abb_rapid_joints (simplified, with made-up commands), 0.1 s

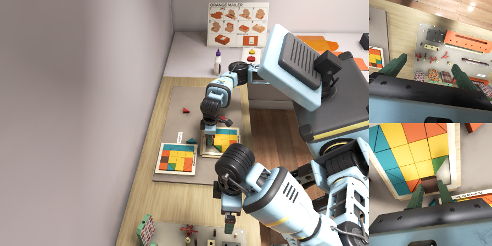R joints 111 21 -82 93 81 -95 72, 517 -58 855, 0 1 -100, 0 100 1, 35. L joints 161 66 -100 93 108 -116 30, 451 435 1124, 0 0 -100, 0 100 0, 110. Torso joints 358. Base. Camera 502 810 1831, 11 -70 -70, -99 -11 -4
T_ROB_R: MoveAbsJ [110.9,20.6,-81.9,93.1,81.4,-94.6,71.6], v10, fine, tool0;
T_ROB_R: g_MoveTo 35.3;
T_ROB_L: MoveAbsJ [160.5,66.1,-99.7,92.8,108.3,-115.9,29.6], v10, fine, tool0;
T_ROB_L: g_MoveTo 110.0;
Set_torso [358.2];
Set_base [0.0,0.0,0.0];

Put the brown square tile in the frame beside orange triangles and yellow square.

T_ROB_R: MoveAbsJ [110.5,21.1,-82.0,93.9,81.0,-94.3,71.9], v40, fine, tool0;
T_ROB_R: g_MoveTo 26.4;
Set_base [0.1,0.0,0.0];
